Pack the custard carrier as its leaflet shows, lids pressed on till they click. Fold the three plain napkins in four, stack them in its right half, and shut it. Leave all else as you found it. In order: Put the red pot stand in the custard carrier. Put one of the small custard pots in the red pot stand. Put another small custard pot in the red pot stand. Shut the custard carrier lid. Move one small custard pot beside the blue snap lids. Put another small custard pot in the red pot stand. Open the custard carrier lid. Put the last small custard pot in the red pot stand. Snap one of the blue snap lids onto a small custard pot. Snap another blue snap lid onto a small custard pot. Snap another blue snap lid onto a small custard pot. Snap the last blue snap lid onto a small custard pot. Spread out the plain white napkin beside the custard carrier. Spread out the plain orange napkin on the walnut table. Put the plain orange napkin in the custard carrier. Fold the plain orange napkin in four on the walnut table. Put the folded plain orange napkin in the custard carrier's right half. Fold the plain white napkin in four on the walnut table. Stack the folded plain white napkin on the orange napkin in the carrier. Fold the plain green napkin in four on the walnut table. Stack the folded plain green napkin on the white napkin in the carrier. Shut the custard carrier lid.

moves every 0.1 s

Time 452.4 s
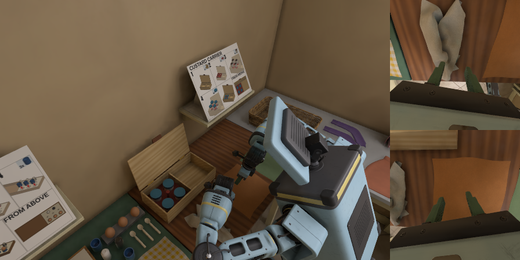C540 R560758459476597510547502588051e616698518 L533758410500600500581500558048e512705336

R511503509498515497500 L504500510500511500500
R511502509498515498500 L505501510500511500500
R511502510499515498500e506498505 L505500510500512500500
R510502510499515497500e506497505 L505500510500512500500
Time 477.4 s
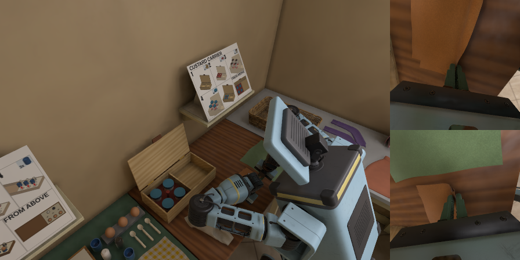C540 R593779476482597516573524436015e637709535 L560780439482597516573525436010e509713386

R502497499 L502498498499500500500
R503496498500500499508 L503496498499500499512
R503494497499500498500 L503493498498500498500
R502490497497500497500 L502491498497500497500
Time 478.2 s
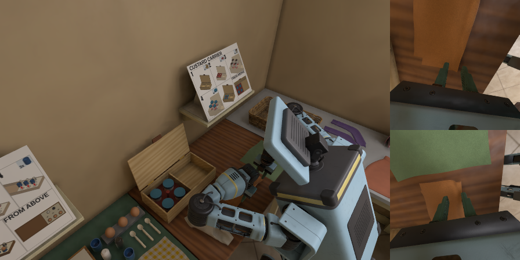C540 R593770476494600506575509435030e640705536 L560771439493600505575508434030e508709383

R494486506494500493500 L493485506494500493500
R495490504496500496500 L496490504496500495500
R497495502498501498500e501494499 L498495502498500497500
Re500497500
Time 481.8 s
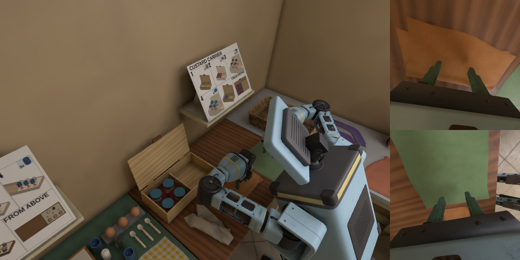C540 R610759506500600499575500434047e679704542 L567778465499600500567500575063e517711407

R502499505 L500511502
R501499504 L500508501
R501500502 L500506500
hold
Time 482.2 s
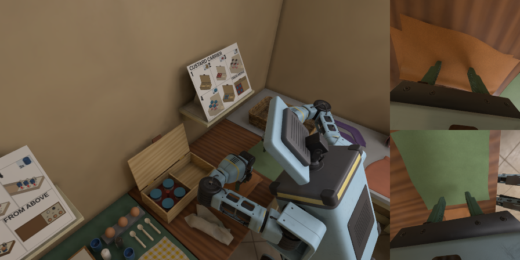C540 R611758508500600499575500434047e681704542 L567781465500600500566500575063e518713407

R501500500
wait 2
L500500500
L500502500
L500503500
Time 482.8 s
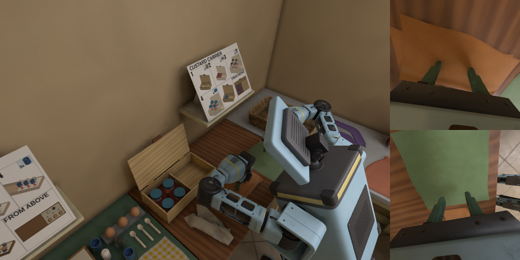C540 R611758508500600499575500434047e681704542 L567782465500600500566500575063e518713407

L500504500
L500504500
L500504500
L500505500
hold
L500504500
hold
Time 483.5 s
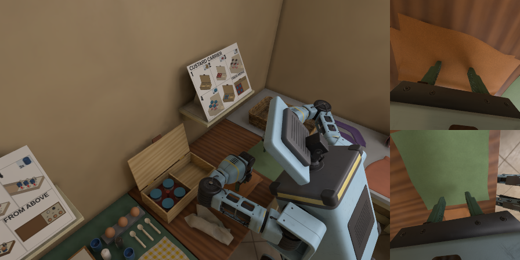C540 R611758508500600499575500434047e681704542 L567782465499600500566500575063e518714407

hold
L500504500500500500493
hold
hold
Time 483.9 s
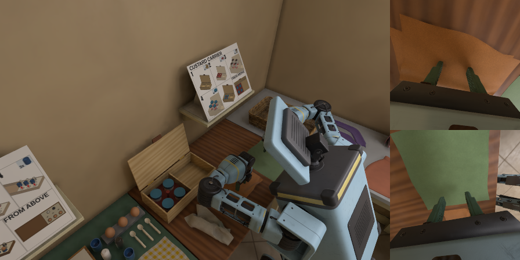C540 R611758508500600499575500434047e681704542 L567782465499600500566500575057e518714408

L500504499
L500504499500500500493
hold
hold
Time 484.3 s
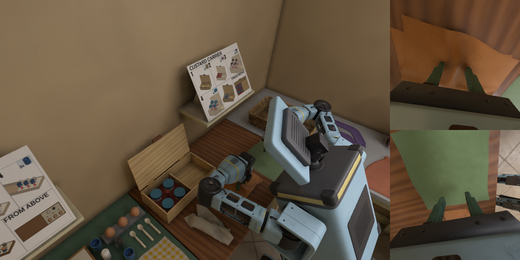C540 R611758508500600499575500434047e681704542 L567782465499600500566500575050e518714407

hold
L500504500500500500493
hold
hold
hold
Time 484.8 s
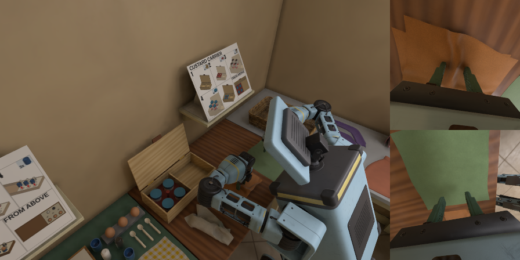C540 R611758508500600499575500434047e681704542 L567782465499600500566500575044e518714407

L500504499499500499493
hold
L500504500500500500500
hold
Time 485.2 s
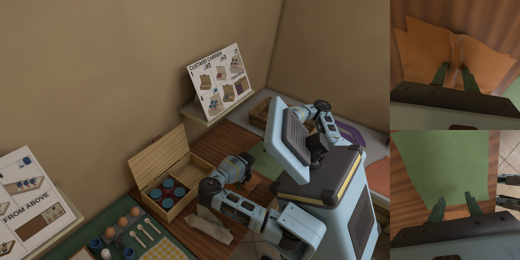C540 R611758508500600499575500434047e681704542 L567782465500600500566500575037e518714407

L500504500500500500493
hold
hold
hold
L500504499500500500493
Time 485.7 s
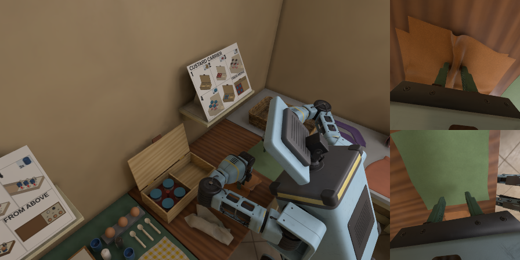C540 R611758508500600499575500434047e681704542 L567782465500600500566500575030e518714408

hold
hold
hold
L500504500500500500494
hold
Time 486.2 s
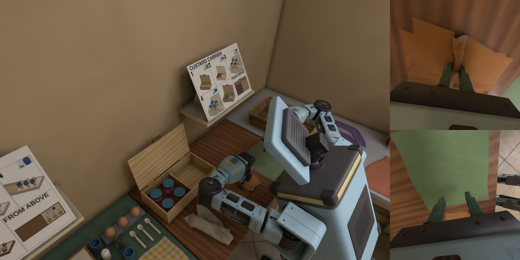C540 R611758508500600499575500434047e681704542 L567782465500600500566500575018e518714407

hold
hold
L500504499500500500492
hold
L500504500500500500494
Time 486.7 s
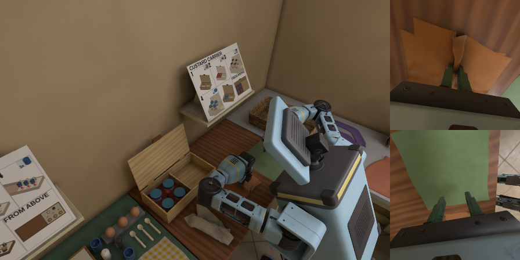C540 R611758508500600499575500434047e681704542 L567782465500600500566500575012e518714407

L500504500499500500494
L500504500499500500495
L500504500500500500495
L500504499500500500495
hold
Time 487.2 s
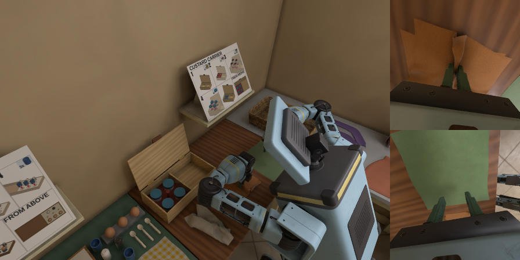C540 R611758508500600499575500434047e681704542 L567782465500600500566500575010e518714408

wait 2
L500500500
hold
L500497500
L500493499500500499500
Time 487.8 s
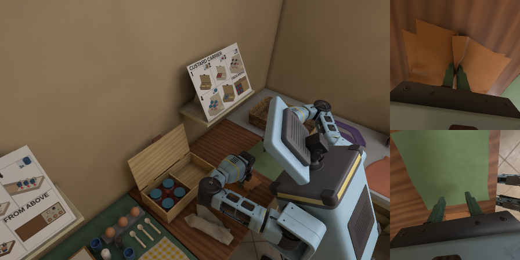C540 R611758508500600499575500434047e681704542 L567781465499600500566501575008e518714408

L500489499
L500487500
L500486501
L499485500
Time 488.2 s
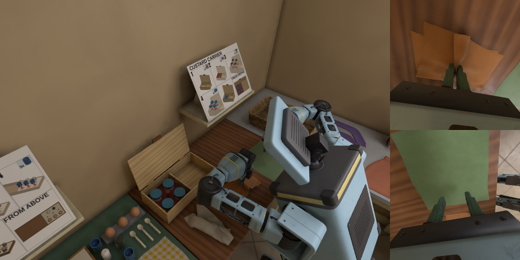C540 R611758508500600499575500434047e681704542 L567776465500600500566500575008e517711407

L499484500
L500484501
L500485501
L500486500
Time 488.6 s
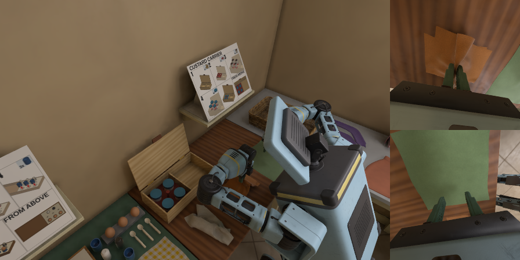C540 R611758508500600499575500434047e681704542 L567769465500600500566500575008e517708406

L499489500
L499494500
L500498500
hold
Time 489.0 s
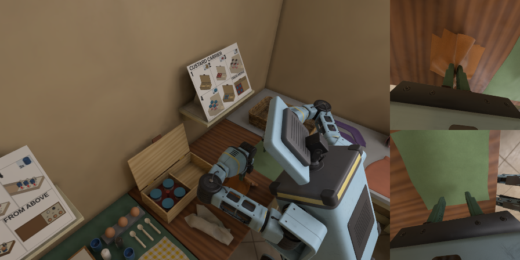C540 R611758508500600499575500434047e681704542 L567766465500600500566500575008e517706406

hold
L500498500
L500495500
L499491501e501492500
L499487501e500491498
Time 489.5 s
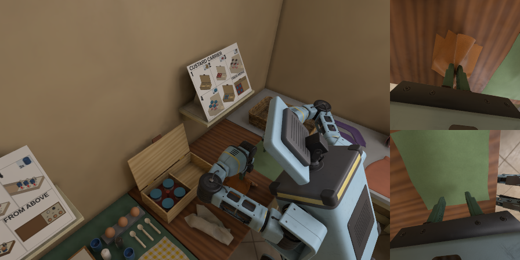C540 R611758508500600499575500434047e681705542 L566764466500600500566500575008e518704406

L499485500e500491498
L499484500
L498485500
L498484501501500500500
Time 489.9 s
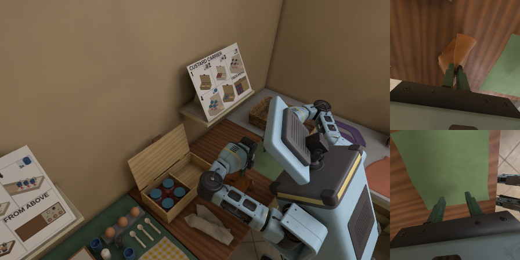C540 R611758508500600499575500434047e681704542 L566757466500600500566500575008e518701405

L496483501
L493483500
L491483500
L491483500
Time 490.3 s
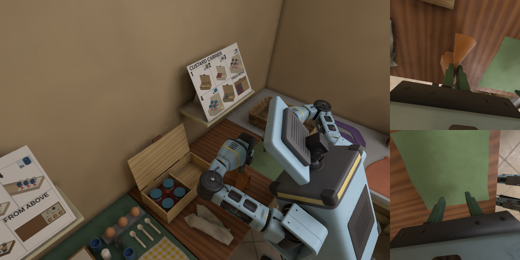C540 R611758508500600499575500434047e681704542 L564750466500600501566499575008e517697403

L491484500
L492485500
L494489500
L496494500
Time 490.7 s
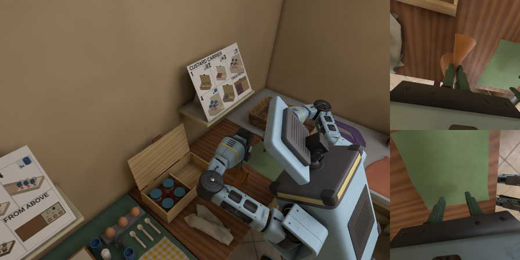C540 R611758508500600499575500434047e681704542 L560743466500600501566499575008e517695401

hold
L499499500
hold
L500500500
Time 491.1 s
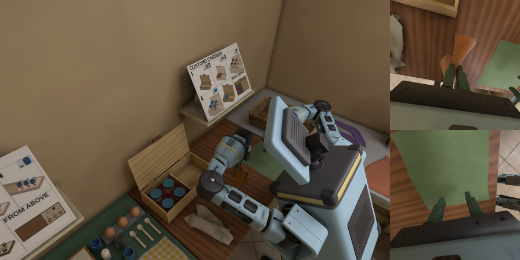C540 R611758508500600499575500434047e681704542 L559742466500600501566499575008e517695401

hold
hold
hold
hold
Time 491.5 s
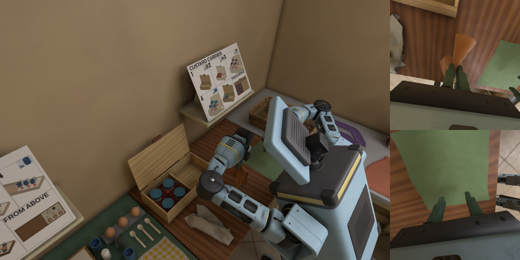C540 R611758508500600499575500434047e681704542 L559742466500600501566499575008e517695401

hold
L498499499
L495497499
L492495498
L489493496e498494492
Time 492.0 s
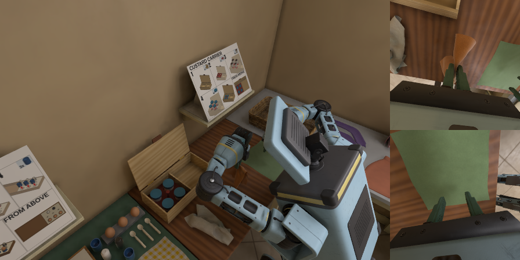C540 R611758508500600499575500434047e681704542 L557741465500600501566499575008e516694400

L485491494
L481489493
L478488493499500500500
L476487493
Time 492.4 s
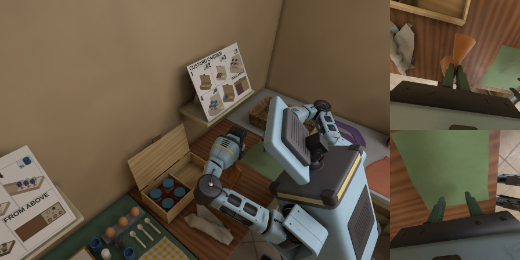C540 R611758508500600499575500434047e681704542 L549737463500600500566500575008e515693394

L475488492
L473490492
L472492493
L472494494
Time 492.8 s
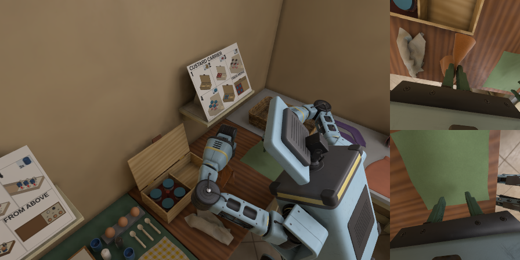C540 R611758508500600499575500434047e681704542 L537732459500600500566500575008e512692388

L471496495
L471497495e497500489
L471498495e498498490
L470499495
